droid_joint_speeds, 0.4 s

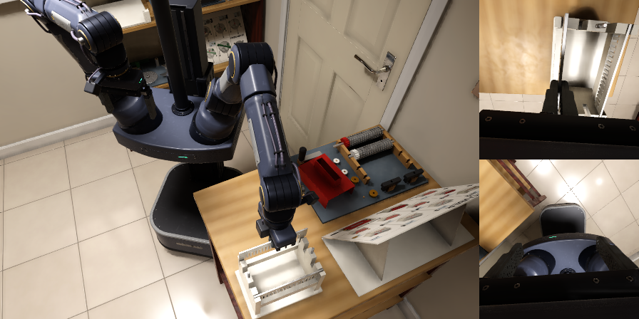R joints -45 18 10 82 -14 96 56, 308 18 368, 0 0 -100, 0 -100 0, 110. L joints 7 30 -20 70 -8 72 100, 509 433 178, 0 0 -100, 84 54 0, 3. Torso joints 498. Base. Camera 875 444 969, -60 -15 -79, -21 98 -3

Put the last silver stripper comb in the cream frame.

[0.00, 0.00, 0.00, 0.00, 0.00, 0.00, 0.00, 0.00, 0.01, 0.03, 0.00, 0.03, 0.01, -0.06, 0.00, 1.00, 0.000, 0.000, 0.000, 0.000]
